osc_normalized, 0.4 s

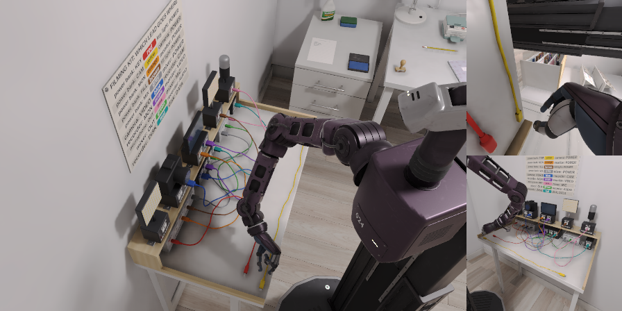R 281 -147 836, 50 61 -61, -77 63 0, 9, tips 12 24 104, 13 55 105, 6 37 62, -8 34 56, -18 33 50. Base. Camera 556 296 2048, -22 -58 -78, -93 36 0

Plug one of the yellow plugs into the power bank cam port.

[0.000, -0.001, -0.021, 0.000, 0.000, 0.000, 0.78, 0.000, 0.000, 0.000, 0.000, 0.000, 0.000, 0.000, 0.000, 0.000, 0.000, 0.000, 0.000, 0.000, 0.000, 0.000, 0.000, 0.000, 0.000]
